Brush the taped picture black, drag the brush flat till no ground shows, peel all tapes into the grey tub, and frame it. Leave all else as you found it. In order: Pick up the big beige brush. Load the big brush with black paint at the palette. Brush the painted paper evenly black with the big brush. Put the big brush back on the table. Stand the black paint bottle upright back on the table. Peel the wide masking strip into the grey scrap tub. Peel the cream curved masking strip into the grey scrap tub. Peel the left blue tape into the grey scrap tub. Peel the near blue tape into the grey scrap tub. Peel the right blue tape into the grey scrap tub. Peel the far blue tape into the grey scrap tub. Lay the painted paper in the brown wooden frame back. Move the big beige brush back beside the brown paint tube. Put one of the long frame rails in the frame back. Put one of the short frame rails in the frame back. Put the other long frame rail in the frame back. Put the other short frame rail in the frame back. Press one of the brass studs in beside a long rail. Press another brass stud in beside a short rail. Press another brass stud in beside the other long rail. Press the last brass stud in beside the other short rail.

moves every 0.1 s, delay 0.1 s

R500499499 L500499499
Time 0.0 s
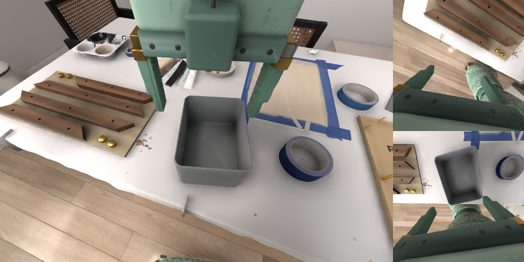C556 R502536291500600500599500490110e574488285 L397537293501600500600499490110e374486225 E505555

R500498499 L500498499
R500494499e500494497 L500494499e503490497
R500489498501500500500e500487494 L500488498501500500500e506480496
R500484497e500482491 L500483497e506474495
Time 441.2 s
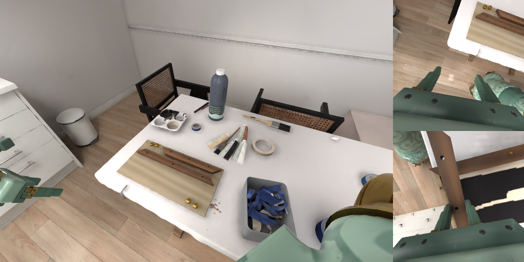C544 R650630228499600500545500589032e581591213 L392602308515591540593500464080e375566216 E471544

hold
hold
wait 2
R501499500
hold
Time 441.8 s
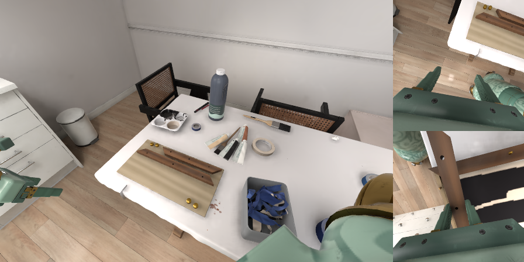C544 R650630228500600500545500589032e581591213 L392602308515591540593500464080e375565215 E471544

hold
R507505488
R513510476
R515511472
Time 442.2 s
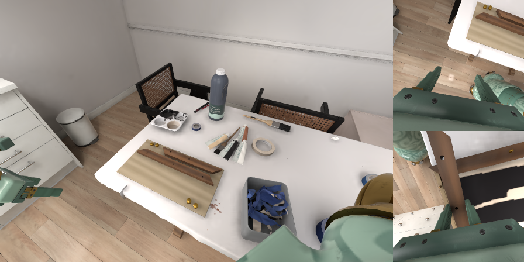C544 R652632224499600500545500589032e583591213 L392602308515591540593500464080e375565215 E471544

R514511471
R511509478
R508507485
R504506492
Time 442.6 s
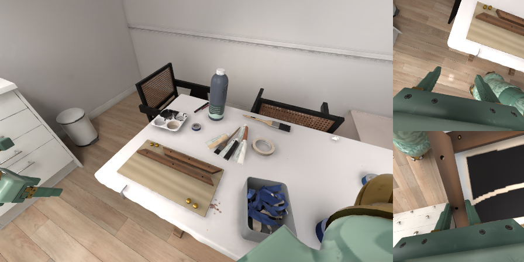C544 R657636215499600501545500589032e585589213 L392602308515591540593500464080e375565216 E471544

R501506497
R500508500
R500510500e499505506
R500507500
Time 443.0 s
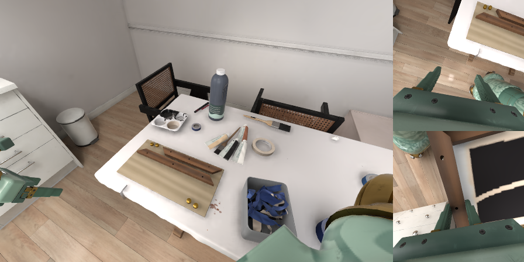C544 R658639212500600500545500589032e586589214 L392602308515591540593500464080e375565215 E471544

hold
hold
R500504500500501500500
R500509500
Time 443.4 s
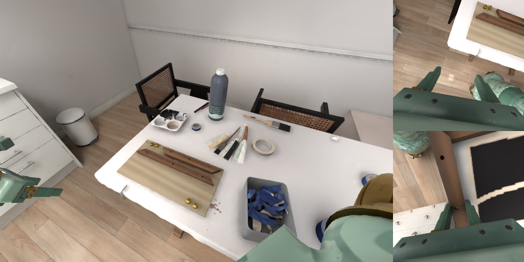C544 R658641213500600500545500589032e586590215 L392602308515591540593500464080e375565216 E471544

R500511500
R500510500
R500510500
hold
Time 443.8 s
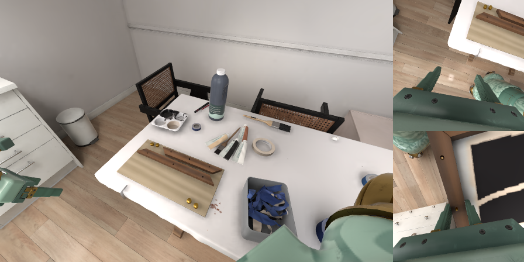C544 R659643212500600500545500589032e587591216 L393603308515591540593500464080e376566215 E471544

hold
R500507500
R500505500501500500510
R500503500
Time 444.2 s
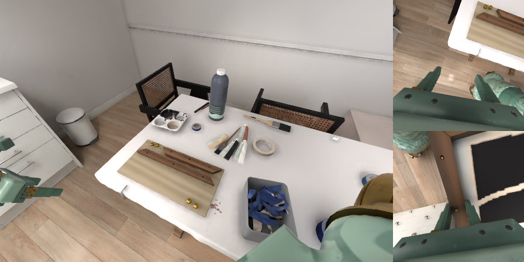C544 R659644212500600500545500589042e586591216 L393602308515591540593500464080e376566215 E471544

R500497500
R500476500
R500460499e502491491
R500456500e504488490
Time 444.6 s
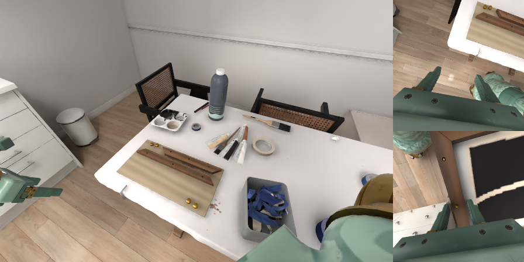C544 R658637213500600500545500589042e586590214 L392602308515591540593500464080e375565215 E471544

R501461500e505486489
R501477500
R500492500
hold
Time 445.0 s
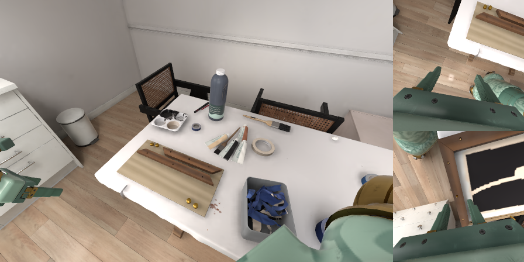C544 R658625213500600500546500589042e587585210 L392603308515591540593500464080e375566216 E471544

hold
hold
B497496505
B492490514
B487484524
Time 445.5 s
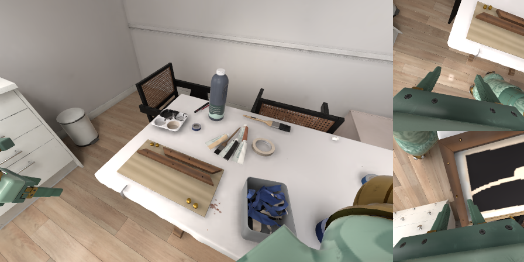C544 R659624213500600500546500589042e588585210 L393603308515591540593500464080e376566215 E471544

B483479532
B479473539
B476469544
B474467547
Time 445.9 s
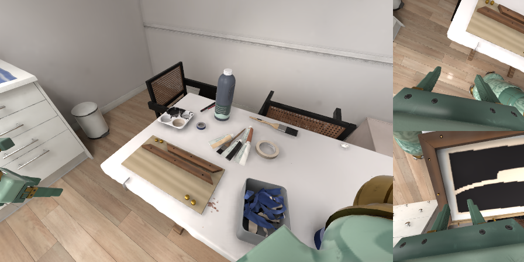C544 R659624213500600500545500589042e588585210 L393603308515591540593500464080e376566216 E471544

B474467549
B475467548
B476469544
B479473539
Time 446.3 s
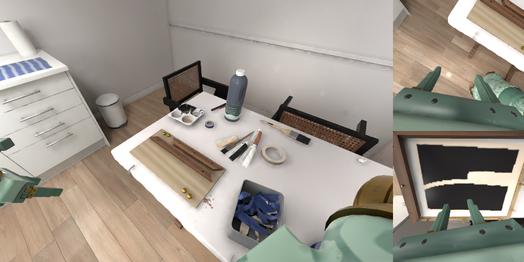C544 R658625213500600500545500589042e590585211 L392602308515591540593500464080e377566213 E471544

B482478532
B486484524
B492490515
hold
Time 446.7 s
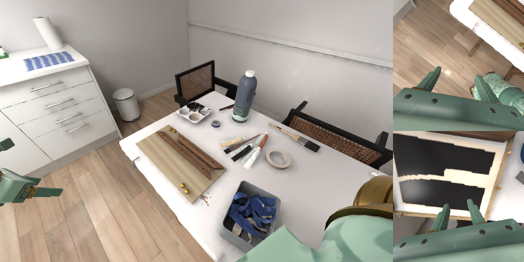C544 R658625213500600500545500589042e587585210 L392602308515591540593500464080e375566216 E471544

hold
hold
hold
hold
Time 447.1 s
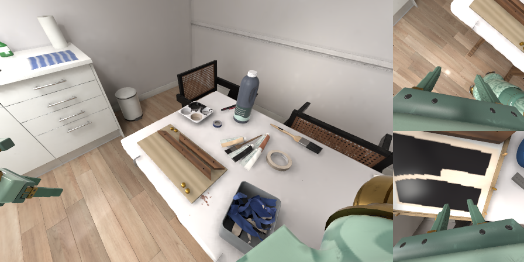C544 R658624213500600500545500589042e588585210 L393603308515591540593500464080e376566215 E471544

hold
hold
R488498524500501500500
R476497548499502501503
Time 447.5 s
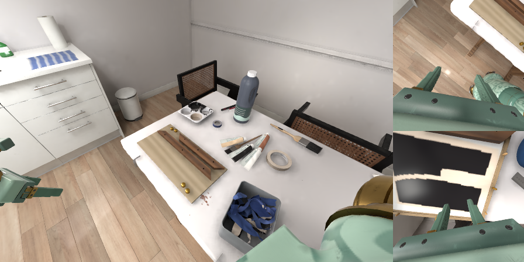C544 R658625213500600500545500589042e588585210 L392602308515591540593500464080e375566216 E471544

R470496556499502501500e488505497
R469496556500502501500e492503498
R468497556500502502500e498498497
R467497555500502502500e503496498
